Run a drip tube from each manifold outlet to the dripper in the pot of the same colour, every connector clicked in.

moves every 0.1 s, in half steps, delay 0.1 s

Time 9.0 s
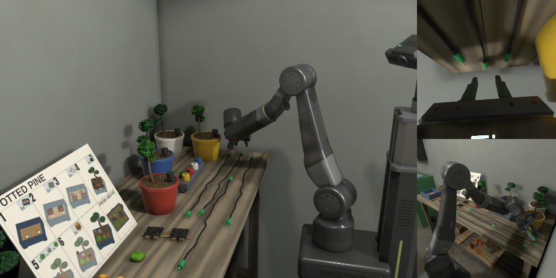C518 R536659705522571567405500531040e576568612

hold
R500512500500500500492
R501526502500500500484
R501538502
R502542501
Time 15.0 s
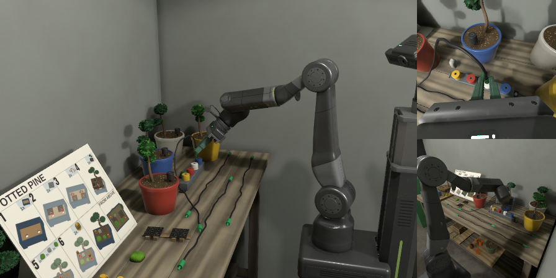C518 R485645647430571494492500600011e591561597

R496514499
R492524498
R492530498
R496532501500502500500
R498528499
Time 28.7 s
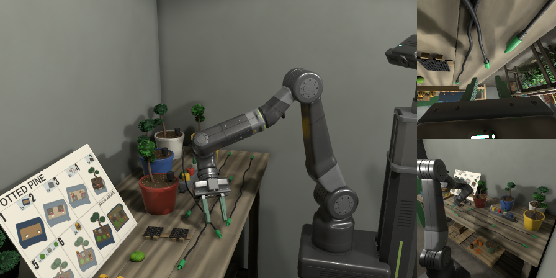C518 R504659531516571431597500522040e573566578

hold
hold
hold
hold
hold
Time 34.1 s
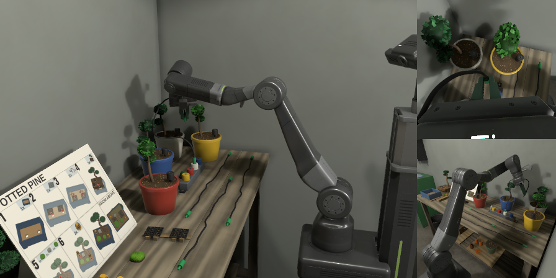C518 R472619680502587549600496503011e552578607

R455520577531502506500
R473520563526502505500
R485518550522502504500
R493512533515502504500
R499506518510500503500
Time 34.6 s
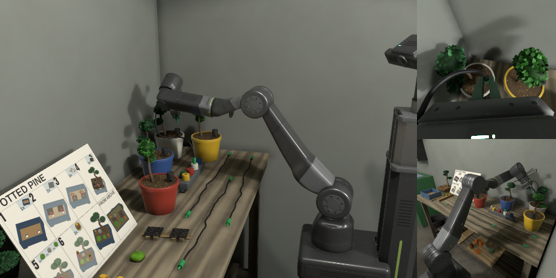C518 R463624698501573568600499499011e542587613

R502502507
R500500500502500501500
hold
R501498498
hold
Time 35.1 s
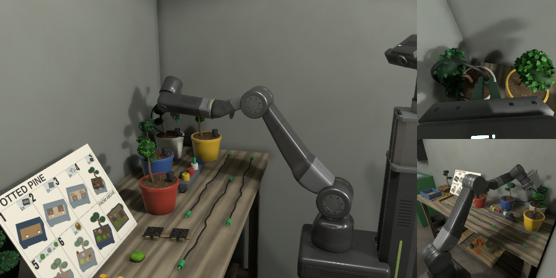C518 R463625700501571571600500499011e542587613

hold
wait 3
R502506501
R503514503
R503524505
R502530507
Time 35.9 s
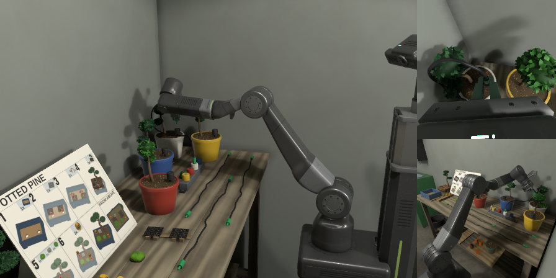C518 R463627700501571571600500499011e542587614

R501530504
R502528501
R502524499498500499500
R502528499494500500500
R502538499490502499500
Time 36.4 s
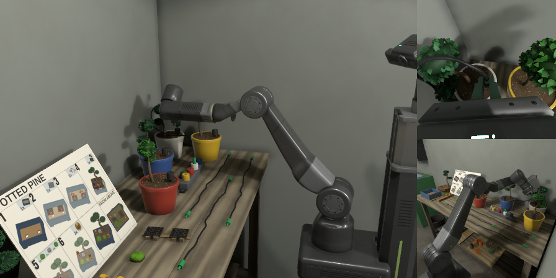C518 R463633702500570571600500500011e542588614

R502544501488502499500
R500548500488500497500
R500552500486500496500
hold
R500542500
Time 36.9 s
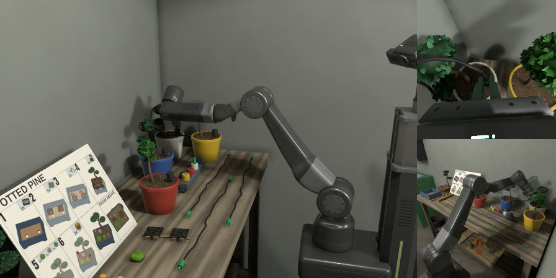C518 R463635702499572569600502499011e541588615

R501524498495500497500
R501508498499500496500
R501500498501500496500
R501494496502500499500
hold
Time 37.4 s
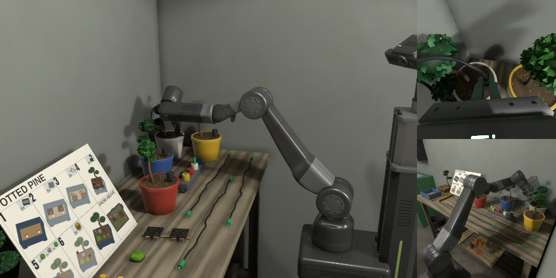C518 R463635702501571570600500499011e541588615

hold
hold
R501494496502500501511
hold
hold
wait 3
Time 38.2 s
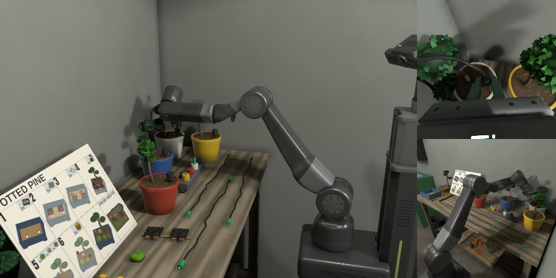C518 R463634701501571571600500499022e542588614

hold
hold
R502498492498502499500
R505496483496502501500
R507492465491502504500
R514486446486504505506
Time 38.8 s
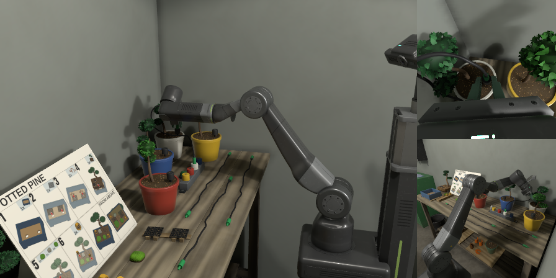C518 R463634699501572569600500498022e542588614

R524480426480506507500
R532474409471508509514
R542470393466510510500
R547476384464510509504
R549486376463510509500
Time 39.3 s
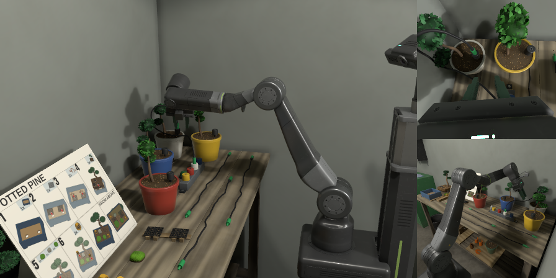C518 R471628676499586550599507491040e552578605

R548496374463510509500
R544508373463510509500
R541518376463510509500
R536526377463510509500
R534530377464510509500
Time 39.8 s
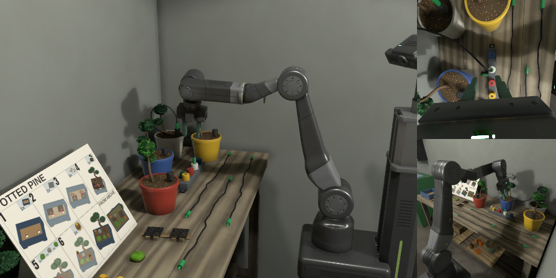C518 R482630642494598520597511479040e569568596

R535536375464510509500
R533538374464510509500
R531540374464510509500
R531542376464510509500
R526542379464512511500
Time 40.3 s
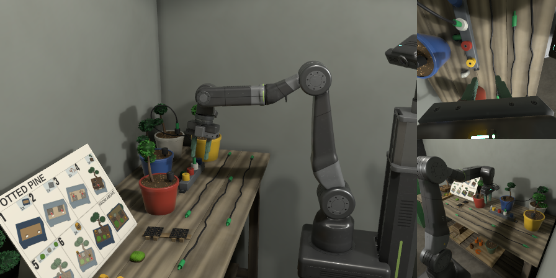C518 R490640608485598489594510467040e584562589

R516542382464512511500
R503542385464510511500
R486542389462510511500
R467540398460510510500
R453538411460510510500
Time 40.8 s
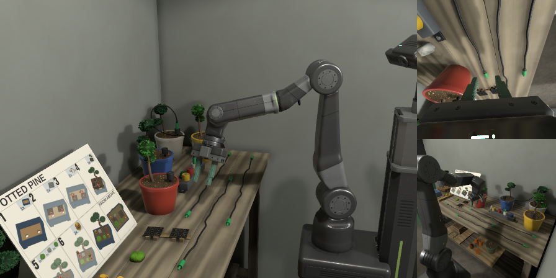C518 R491651577473588460589506455040e591561586

R452532432464508511500
R458524454471506509500
R472516474480504507500
R484510490486504505500
R495504497
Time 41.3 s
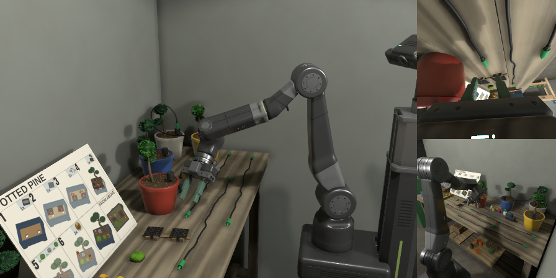C518 R480658563464572441586500449040e579564586

R500500500498500501500
hold
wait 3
R500500500
hold
R502500501
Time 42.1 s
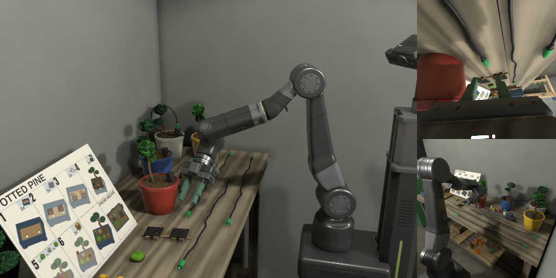C518 R480659563464571440586500448040e578564587

hold
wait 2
R502510501500500500496
R501520502500502500492
R501532502
R501538502
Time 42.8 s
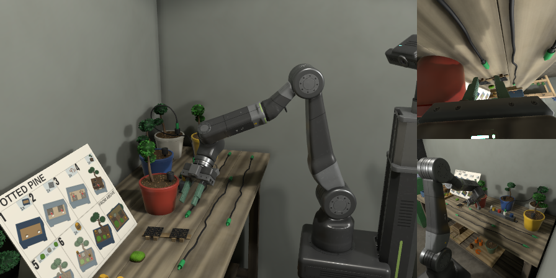C518 R480661564463571440585500448032e577564587

R501536502
R501528502
R502518501
R502512501
hold
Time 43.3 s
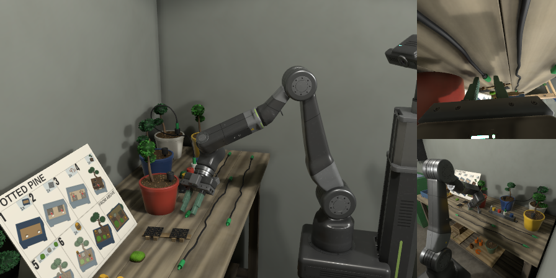C518 R480670564463571440585500448032e572566587

hold
R500500500500500500468
hold
hold
hold
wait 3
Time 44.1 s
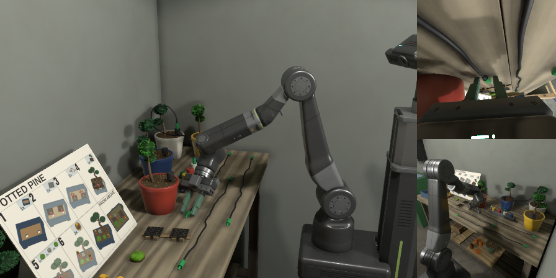C518 R480670564463571440585500448019e571566587

hold
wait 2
R506496502502500501500
R507490504506498502500
R512478509512494503500
R519468515517490505500
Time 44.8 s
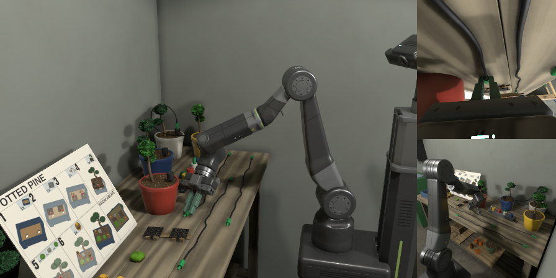C518 R481670564463572441585501448011e573566587

R531456523524488504500
R540446529528486505500
R546434539533484507500
R546426547538480506500
R540422552542476505500
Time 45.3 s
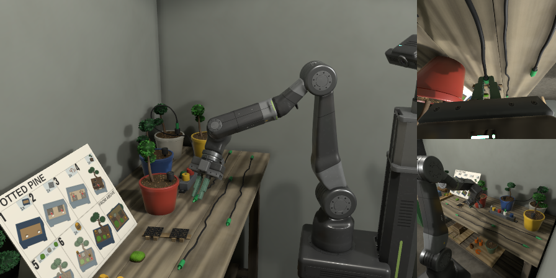C518 R489657571466582454591516461011e589561586

R530424558545474503500
R515428562547472502500
R498434564548470500500
R477440564546470500500
R460448566545470501500
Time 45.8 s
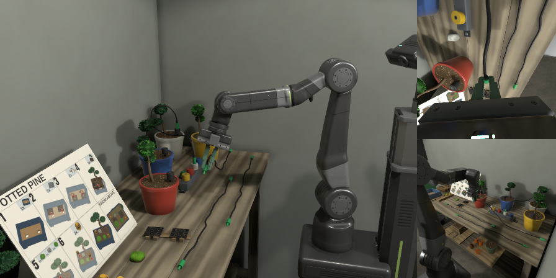C518 R495637587471594483596529494011e602560586

R444454570547470504500
R434458572547472504500
R427462574547472504500
R426468576546472506500
R428478578546472508500
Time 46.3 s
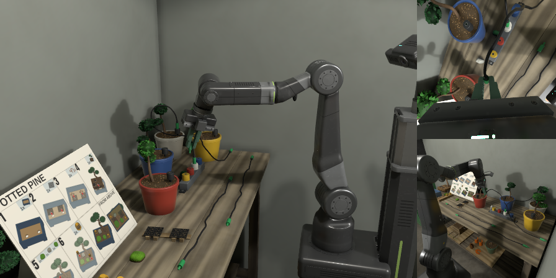C518 R480625606469594516592525532011e589561585

R433488582546472508500
R439498581544472505500
R447508575542474505500
R457514563536478505500
R468514550530482506500
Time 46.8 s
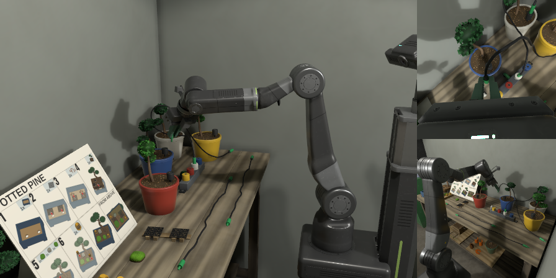C518 R462622627458580542579509561011e577564587

R481510534519488505500
R489504518512492503500
R497502505506496502500
hold
hold
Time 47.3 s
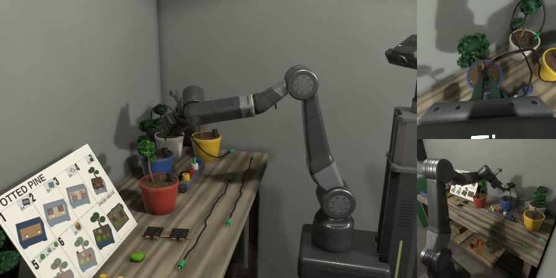C518 R457625635451571550571500570011e574565588

hold
hold
R502498501
hold
hold
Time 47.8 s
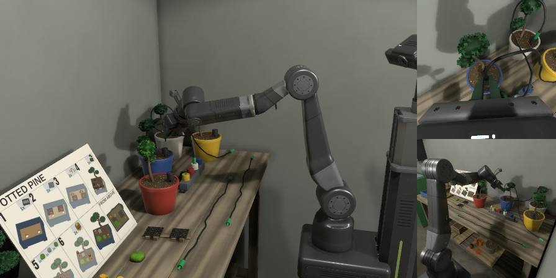C518 R457625635451571550571500570011e574565588

hold
hold
hold
hold
hold
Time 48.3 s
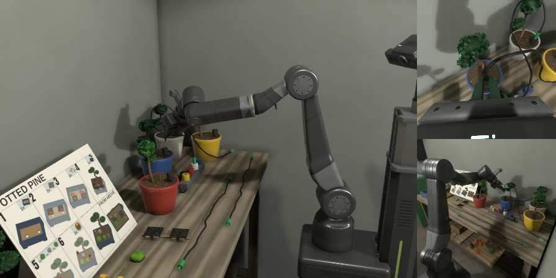C518 R457625635451571550571500570011e574565588

hold
hold
hold
hold
hold
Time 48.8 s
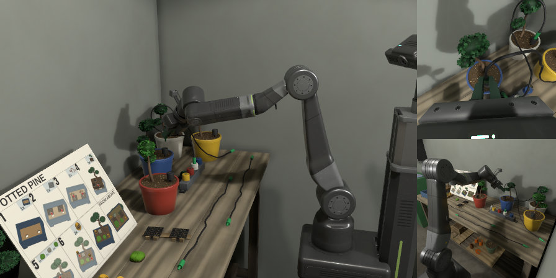C518 R457625635451571550571500570011e574565588

R501504502
R499510504
R498520506502500501500
R498528508
R498528506
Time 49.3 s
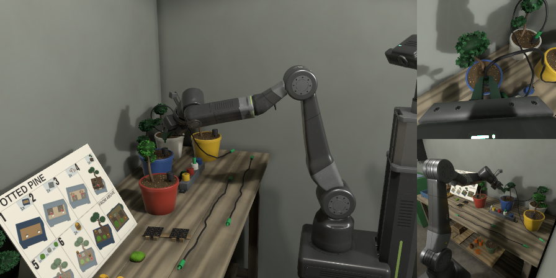C518 R456627636451571551572500570011e573566588

R499524502500498500500
R502522501
R502520501498500499500
R502524501497500497500
R502532501496500493500
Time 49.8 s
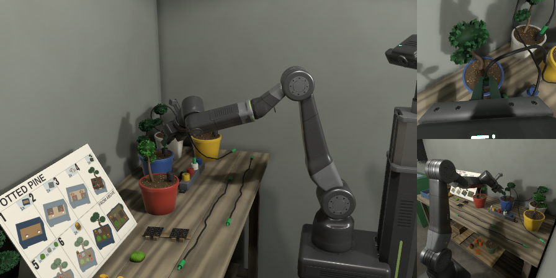C518 R456633637450570550571500571011e571566589

R502536501494500492500
R501544502492502490500
R501548502
R501542502
R501544502492500490500
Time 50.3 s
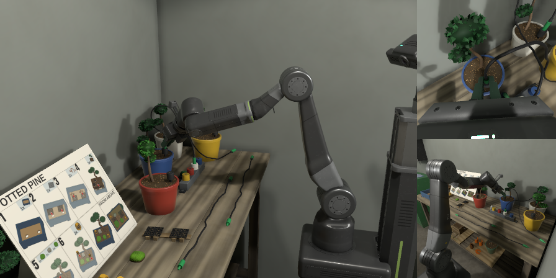C518 R455635637450571550571500571011e569567589

R501540502492500490500
R502524501498502493500
R504506501501502498500
R504498501501500498500
R504494501502500501500
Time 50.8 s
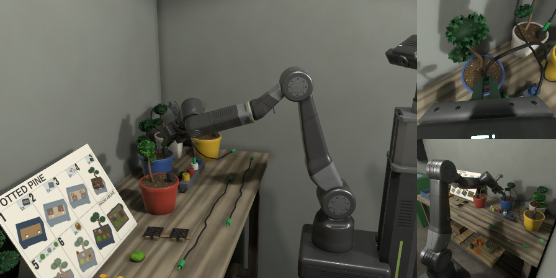C518 R455635637450571550571500571011e570567589

R504492501
hold
hold
R504498501500500500500
hold
hold
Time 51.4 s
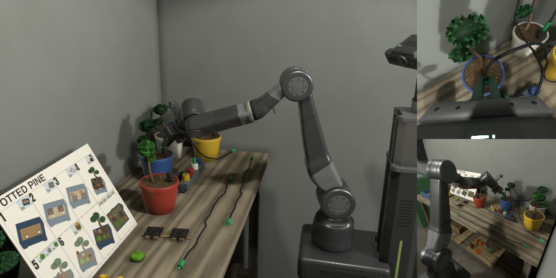C518 R455635637450571550571500571011e570567589

hold
R502498501500500500500
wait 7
R502498501500500500511
hold
hold
hold
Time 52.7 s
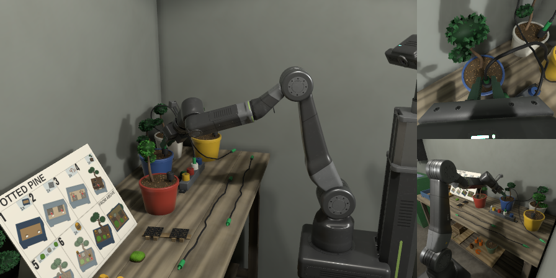C518 R455635637450571549571500571022e570567589

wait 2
R507496496502500501500
R515494491502498499500
R524492488506492493500
R534494488508486486506
R549496494512476476500
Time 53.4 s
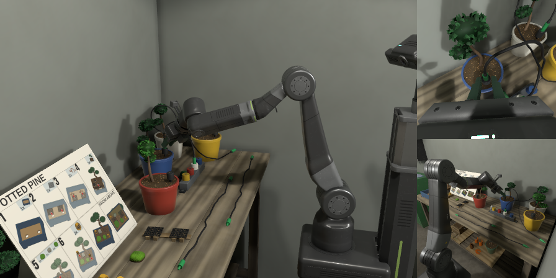C518 R458635635450571550569497573022e572566588

R561494506514466469517
R572492523518460463500
R576492541518456461510
R581494554521456460500
R582496565521456460500
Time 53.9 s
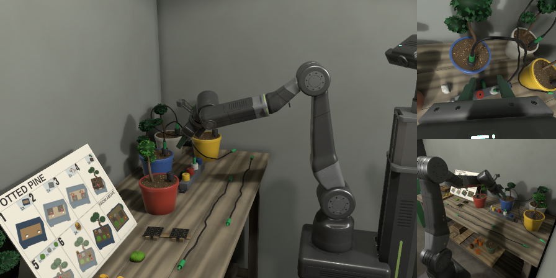C518 R474633639457578546538470587049e584562589

R584500574521456460500
R584502582523456460500
R582508590525458459500
R581512594525458459500
R578516595525458461500
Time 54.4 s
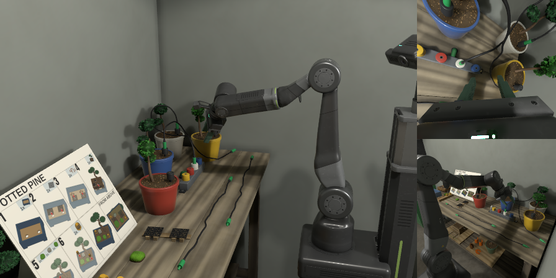C518 R497634660468582547486447584049e593561591

R575518594524456463500
R570522597524454463500
R565526598524454465500
R558530596524454465500
R548534591524456465500
